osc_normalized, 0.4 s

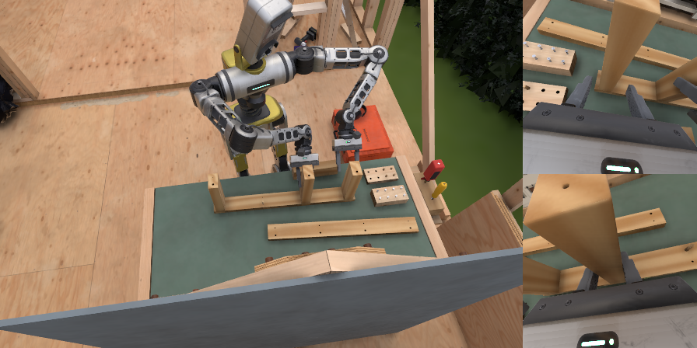R 467 35 126, 76 -26 -60, -33 -95 0, 38. L 477 222 140, 74 -26 -61, -33 -94 0, 62. Base. Camera 1036 -355 1317, -49 17 -85, 39 92 -4

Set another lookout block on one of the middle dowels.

[0.002, 0.000, -0.079, 0.000, 0.000, 0.000, 0.61, 0.000, 0.000, 0.000, 0.000, 0.000, 0.000, -0.12, 0.000, 0.000, 0.000]
